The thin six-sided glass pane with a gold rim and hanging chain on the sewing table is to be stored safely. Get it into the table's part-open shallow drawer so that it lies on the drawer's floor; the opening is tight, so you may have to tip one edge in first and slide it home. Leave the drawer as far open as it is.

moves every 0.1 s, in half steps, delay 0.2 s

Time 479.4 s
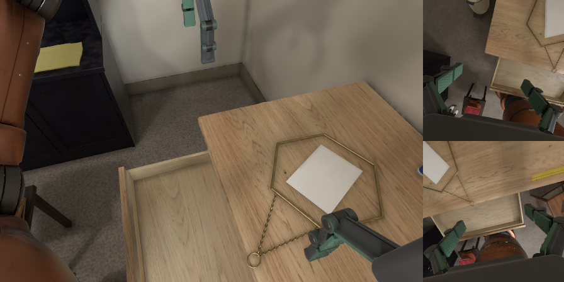C552 R532572249500600500528500404138e524545172 L492571373500600500528500404138e412545377

hold
L504502496
L513506491500502500500
L534514481500504500500
L555522472500506500500
L576532460500506500500
L595542449500508500500
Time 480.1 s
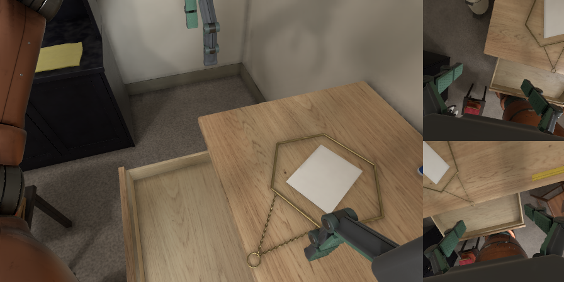C552 R532572249500600500528500404138e524545172 L495572371500600500527500404138e415544377

L608548442501510498500
L613554441501510498500e588484468
L613556441501510498500
R498498499 L611558440501510498500
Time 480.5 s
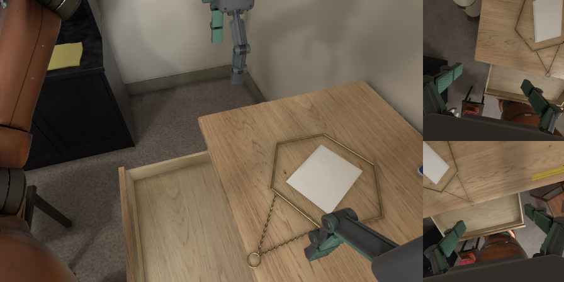C552 R532572249500600500528500404138e524545172 L511580362499600500522500402138e429541372

L610560441499510497500
L610564441499510497500
L609566443499510497500
L607570444501510498500e595522449
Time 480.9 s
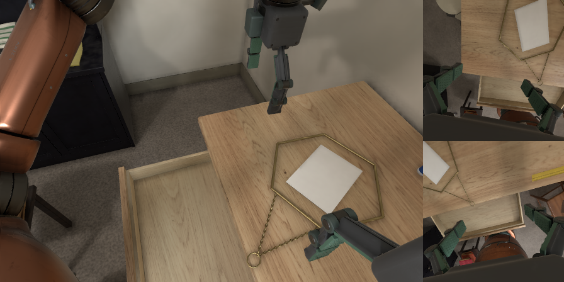C552 R532572249500600500528500404138e524545172 L531590352499600500516500401138e447541365

L603572447502512496500e591524448
L600576448502510496500e589528444
L594580451500510496500
L589586453499510497500
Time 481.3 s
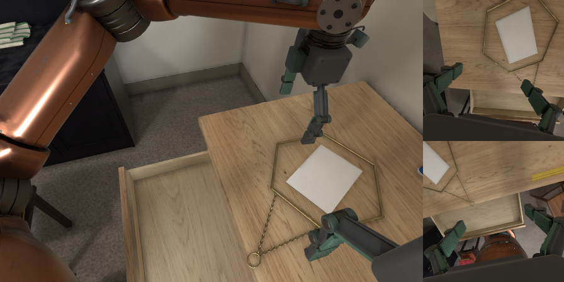C552 R532572249500600500528500404138e524545172 L549602343499600500510500400138e464546356

L582592458499510497500
L575600462501510498500
L561598468501510498500e555554458
L548594475502508496500e542552470
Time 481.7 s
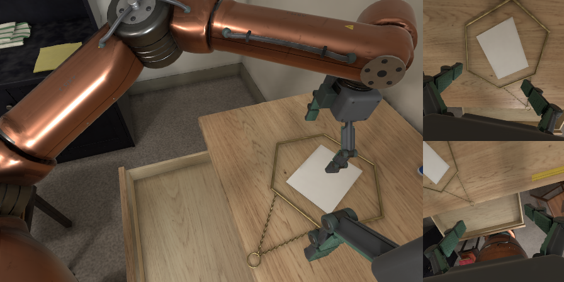C552 R532572249500600500528500404138e524544172 L564617335499600500504500400138e478555346

L532582485502506496500e527540482
L520566492501504498500e516532490
L511544496499504497500
L505526498
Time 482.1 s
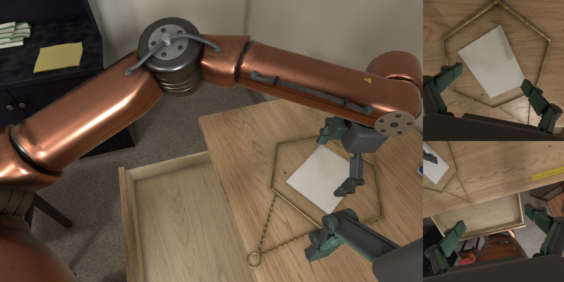C552 R532572249500600500528500404138e524545172 L573634331499600500499500400138e484563341

L503514499
hold
hold
hold
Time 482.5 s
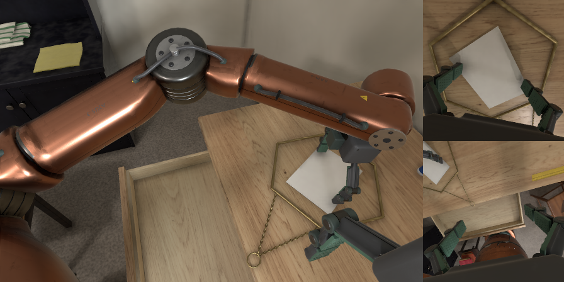C552 R532572249500600500528500404138e524545172 L574638330500600500498500400138e485565342

L498502499
L498512499
L498522499
L500522500
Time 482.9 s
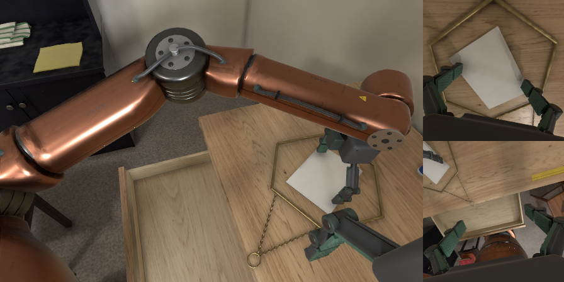C552 R532572249500600500528500404138e524545172 L573639330500600500498500400138e485565342

hold
hold
hold
L491512500500498500500
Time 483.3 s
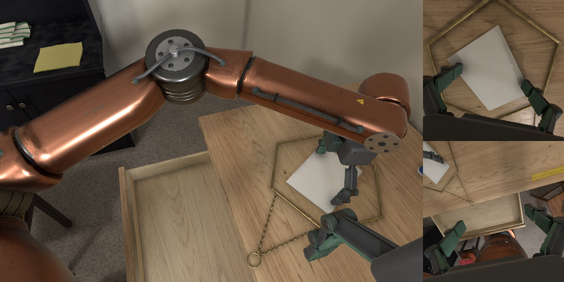C552 R532571249500600500528500404138e524545172 L573640330500600500498500400138e485566342

L483510498500492500500
L467510499499484502500
L449510499499476502500
L441510497499470502500
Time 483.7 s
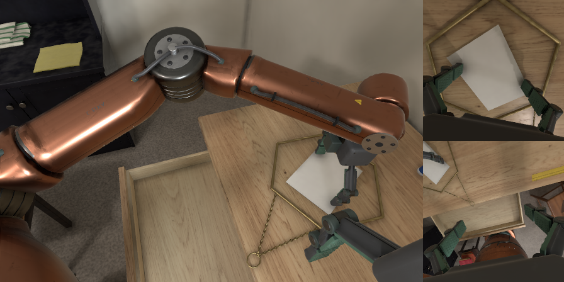C552 R532572249500600500528500404138e524545172 L572640330501600500502500400138e483565344

L434510493499466502500e455470545
L429510489499466502500
L428510486499466502500
L430510483499466502500
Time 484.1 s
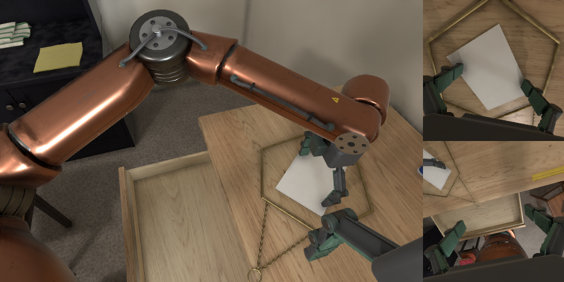C552 R532572249500600500528500404138e524545172 L560640328501600500522500403138e476560352

L432510479499466502500
L434510476499466502500
L435510474499466502500e468476520
L437510470499466502500
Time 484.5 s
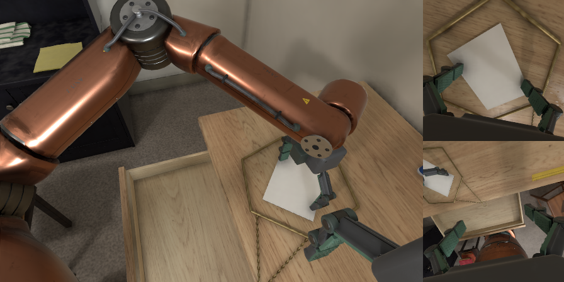C552 R532572249500600500528500404138e524545172 L551640325501600501539500408138e468555357

L438510468499466502500
L440510463499466502500
L443510462499466502500
L446510460499466502500
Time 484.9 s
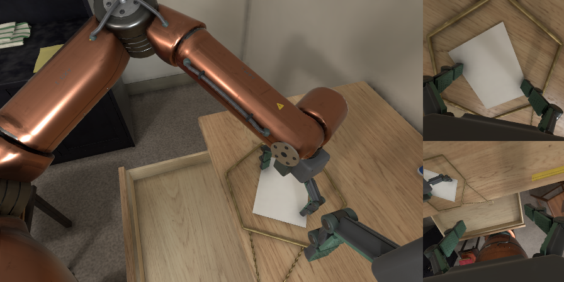C552 R532571249500600500528500404138e524544172 L541640320501600501557500418138e463551360

L452510462499470502500
L460510469499476502500e492486498
L471508477499482502500
L484496487
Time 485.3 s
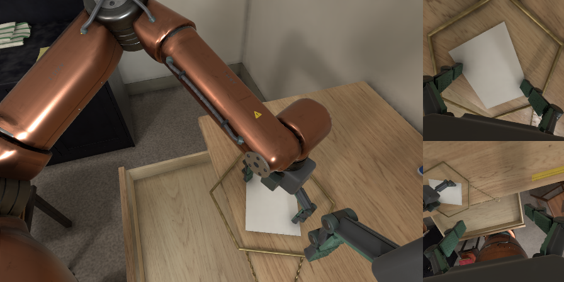C552 R532572249500600500528500404138e524544172 L533640314501600500571499429138e460549361

L490478493
L496452498
L498432499
L498444499
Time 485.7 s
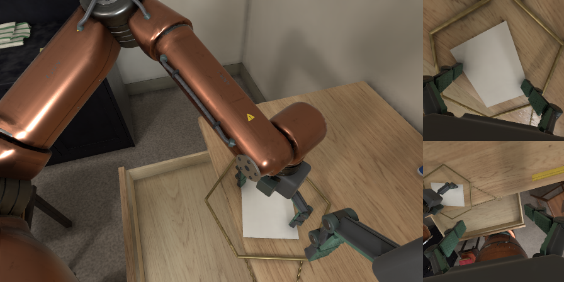C552 R532572249500600500528500404138e524545172 L531637312501600500574499433138e459547360

L500470500
hold
hold
hold
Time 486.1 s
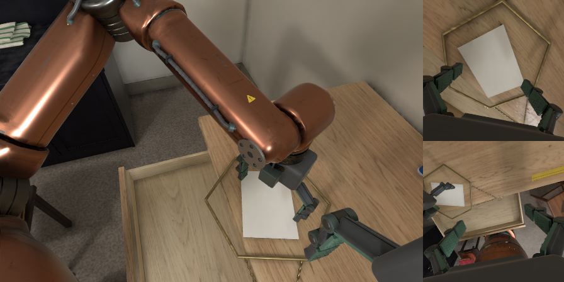C552 R532572249500600500528500404138e524545172 L531630312501600500574499433138e458544360

R498498499
R498494499 L497494501
R496484498e494486499 L497484501e498502504
R496470498e487472498 L498470499e496500507
R494458499501500498500e483458498 L498458499e497494505
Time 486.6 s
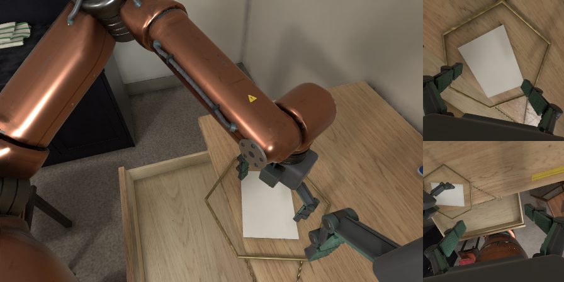C552 R532571249500600500528500404138e524544172 L531629312500600500574500433138e457544360

R494448499e479448501 L498448499e495482502
R496442500e477442502 L498440499e492474498
R498434499e475440505 L498434499e490472497
R500440500e479446507 L498440499501500498500e492472498
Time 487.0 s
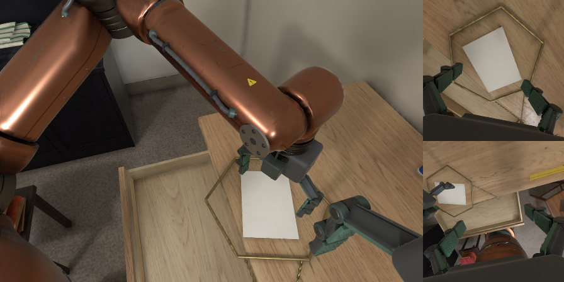C552 R531562249501600500528500404138e520536172 L531621312500600500574500433138e456542361

R498442499e479448505 L498442499e491470495
R498452499e483452503 L500452500e494468495
R498448499e481448502 L500448500e493464492
R500448500e481446502 L498448499e493462492
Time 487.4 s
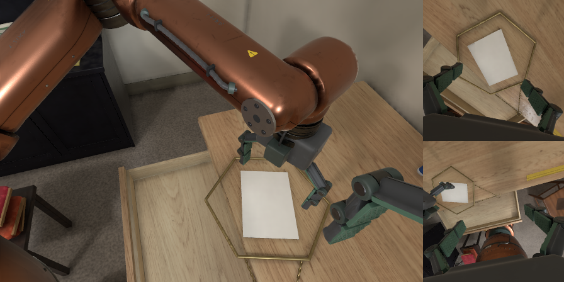C552 R531552249500600500528500404138e516526173 L531610312501600500574499433138e455536360

R500444500e479442503 L498444499e494460490
R500446500e480446504 L498448499e494464490
R500454500e483454503 L500454500e495466493
R500458500e487458503 L500456500e496470494
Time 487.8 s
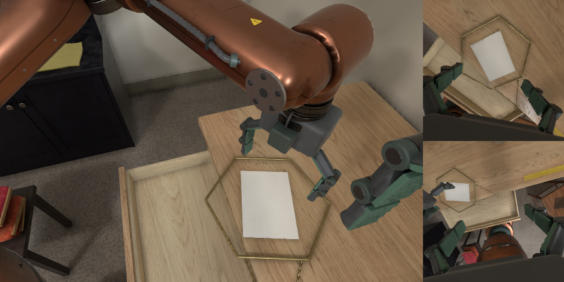C552 R531542249500600500528500404138e513517174 L530601312501600500574500433138e454530359

R500454500e486454502 L500452500e495466493
R498446499e483446503 L500446500500500500500e496462491
R498444499e482444504 L500446500e496460491
R500450500e485448504 L500450500e496464491
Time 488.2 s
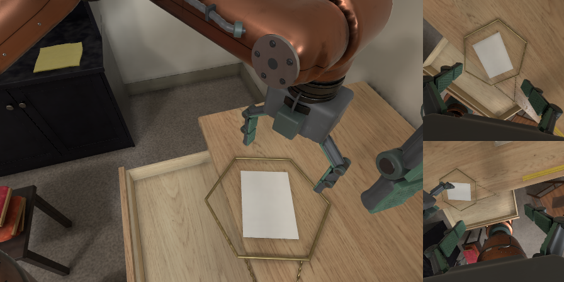C552 R531534249500600500528500404138e510508175 L531593312501600500574500433138e453524357

R503448499e484448505 L500450500e496464491
R502454501e487452504 L500454500e496468494
R500452500e487452504 L498452499500500500500e496468494
R500454500e487452503 L498454499e496470494
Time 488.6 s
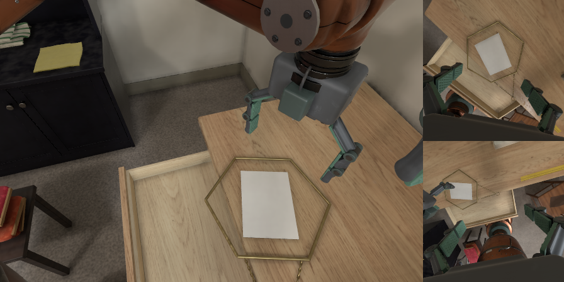C552 R531525249500600500528500404138e507499175 L531583312501600500574500433138e452518356

R500452500e487450503 L500454500e496468494
R500450500e487448504 L502450501e499468493
R500452500e488450505 L500452500e499470493
R501454498500500500500e488454505 L500454500e500474496
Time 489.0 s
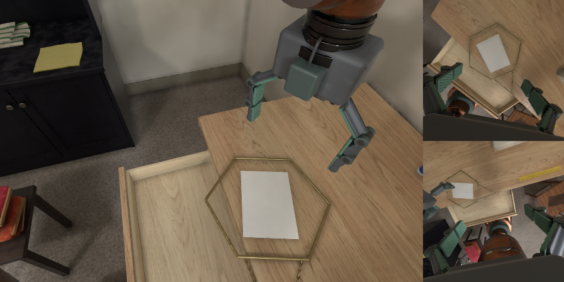C552 R532517249500600500528500404138e505491176 L531576312500600500574500433138e452512355

R503462499e491460504 L500462500e500484496
R502468501e495464502 L500468500500500500500e502490496
R502480501e498472499 L500480500e504498497
R500488500500500500500 Le503506499
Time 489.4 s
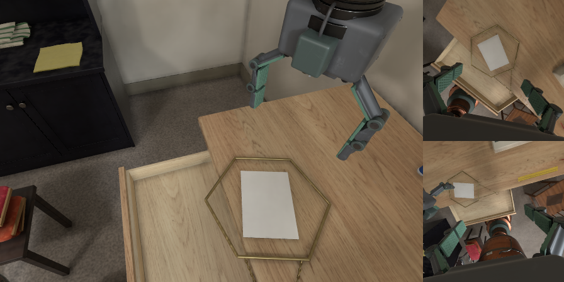C552 R532511249500600500528500404138e504484177 L531569312500600500574500433138e451509354

hold
hold
R500498500
L498496499500500500500
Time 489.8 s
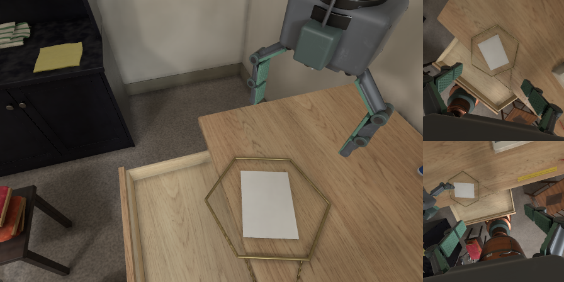C552 R532510249500600500528500404138e504482177 L531568312500600500574500433138e452510354

L498496499
L497500501498500499496
L492506503497500496500
L478514504494498490485
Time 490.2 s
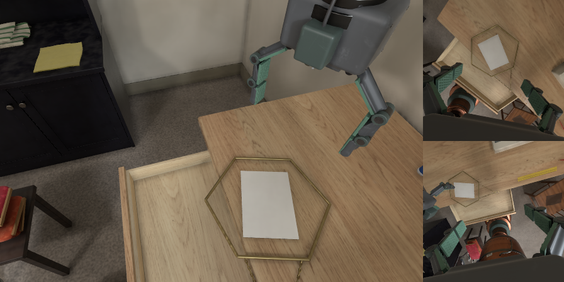C552 R532509249500600500528500404138e503482177 L531568312500600500574500433137e452510354

L460528509488496480500
L441542515481496470474
L422560521474494462500
L409572521469494455471
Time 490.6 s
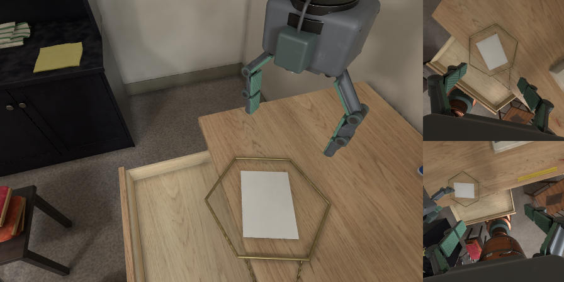C552 R532509249500600500528500404138e504482177 L524574314513599493574486435110e442513363

L402582522464492452500
L400586521463494450471
L404588521463494450500
L412586518464494452473e317506526
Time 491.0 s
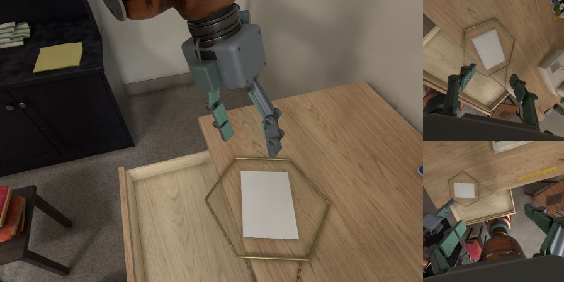C552 R532509249500600500528500404138e504482177 L508588318541588475568453444074e409520380

L427576512467496459500e358502511
L442564509472498466500
L453558508477498470490
L461554507480498474500
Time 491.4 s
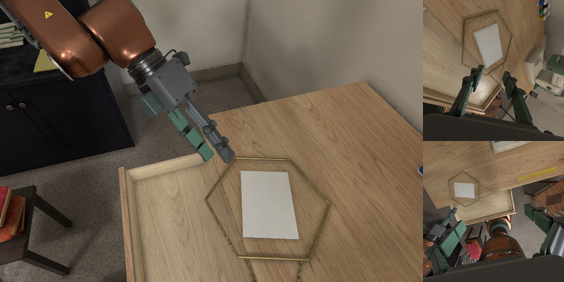C552 R532509249500600500528500404138e504482177 L497599320559572463556431455052e383522383

L464552504480500477500
L470548503483500480500
L473546504485498481500
L477546506485498481500
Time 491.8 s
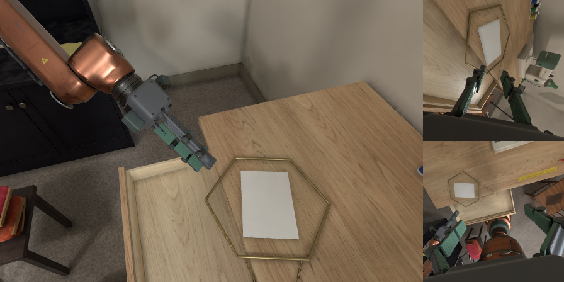C552 R532509249500600500528500404138e504482177 L491608321569558456546419464042e371533382

L474562507480498474500
L469586509472496463497e405674436
L466602510469496460500e410690416
L470600510470494462500
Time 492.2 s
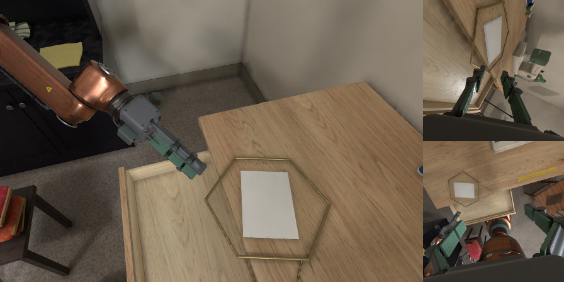C552 R532509249500600500528500404138e504482177 L486618322576542451534409475041e358553377

L482578504477496470500
L491554500483498480500
L498530499490500488500
hold
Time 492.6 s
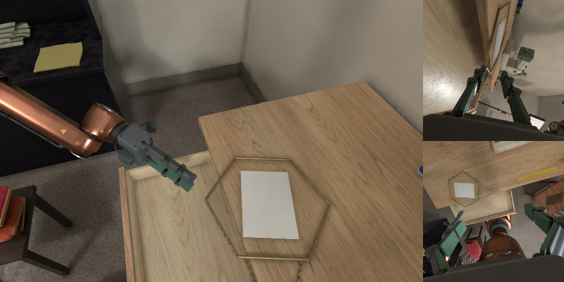C552 R532509249500600500528500404138e504482177 L482634323583518447515402491039e350577365

hold
hold
hold
hold
L506504496
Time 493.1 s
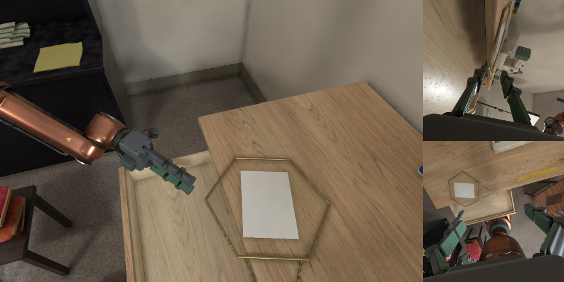C552 R532509249500600500528500404138e504482177 L482635323583516447514401492039e350579363

L513508491
L529516483502500501500
L539520477502500501491
L545520473
L546516472501500503484
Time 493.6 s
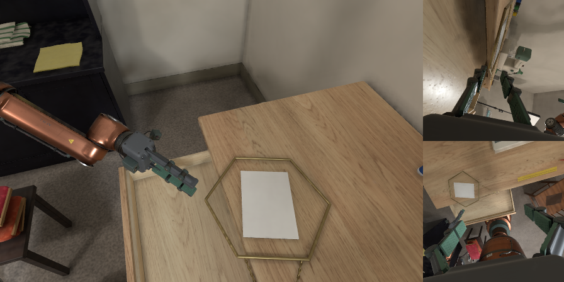C552 R532509249500600500528500404138e504482177 L485637322583516447514401492039e354583363

L540510473
L534508477501498503494
L524506483
L516502490
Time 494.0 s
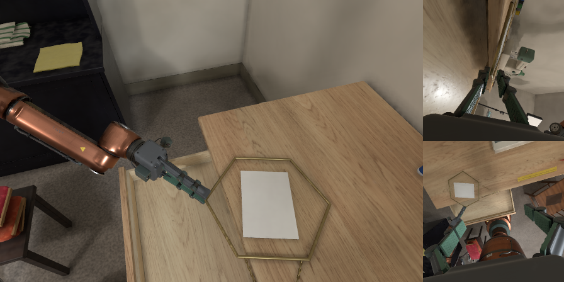C552 R532509249500600500528500404138e504482177 L493639317583517447515401491021e360587361

L509500496
hold
hold
L498500499
